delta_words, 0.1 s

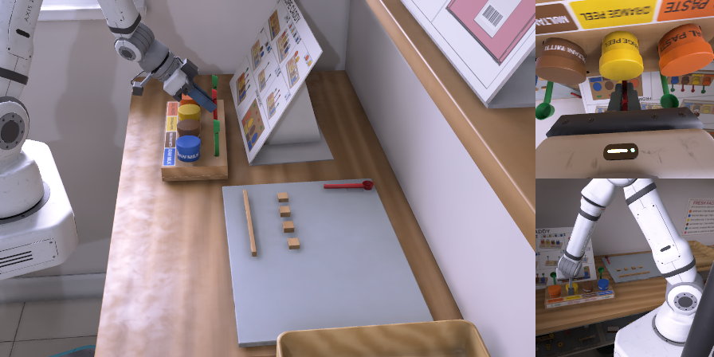R -125 722 1404, 71 71 6, -8 0 100, 8. Camera 1626, 1 55 83, 100 -1 0

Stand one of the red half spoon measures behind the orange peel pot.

R down 7 close 8
